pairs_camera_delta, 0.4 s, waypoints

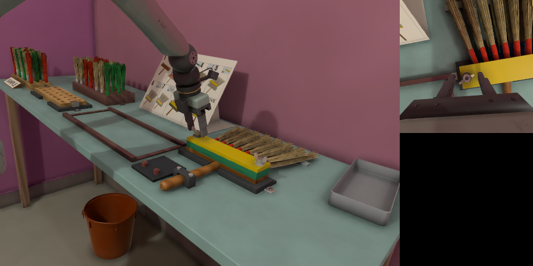R -8 -12 887, 16 84 52, 63 31 -71, 52. Camera 373, 8 -94 -34

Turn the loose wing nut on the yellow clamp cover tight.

position x=+0 y=+1 z=+1 rotation rx=-11.0 ry=-9.8 rz=+10.2
